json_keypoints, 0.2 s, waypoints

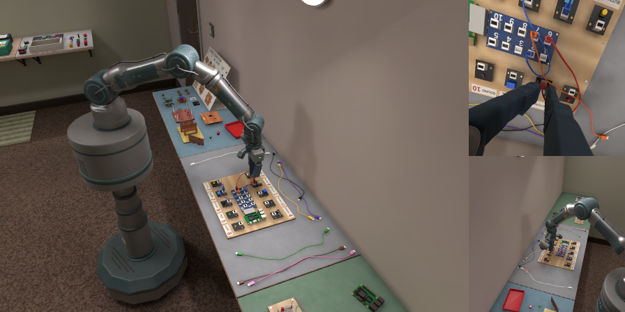R 387 -563 77, 0 0 -100, 39 92 0, 13. Base. Camera -499 -1428 1063, 54 60 -58, 73 -68 -3
{"arm": {"points": [387.8, -563.9, 196.7, 380.8, -578.7, 76.7, 393.6, -548.3, 76.7]}, "base": [0.0, 0.0, 0.000]}

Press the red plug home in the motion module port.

{"arm": {"points": [387.0, -564.0, 190.6, 379.9, -578.8, 70.6, 392.8, -548.4, 70.7]}, "base": [0.0, 0.1, 0.000]}
